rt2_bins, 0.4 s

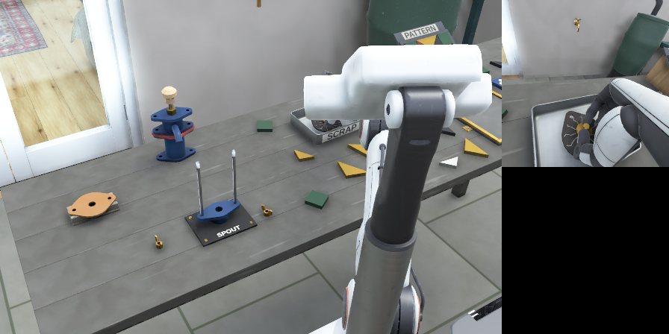R 794 -417 20, 22 26 -94, 78 -63 1, 2, tips 24 47 154, 26 78 157, 9 62 104, -14 57 92, -30 56 84. Base. Camera -330 465 944, 69 -37 -62, -48 -88 0

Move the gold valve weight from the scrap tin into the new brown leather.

0 128 128 131 128 128 128 254 127 131 127 128 126 127 128 128 124 128 128 125 128 129 125 128 128 128
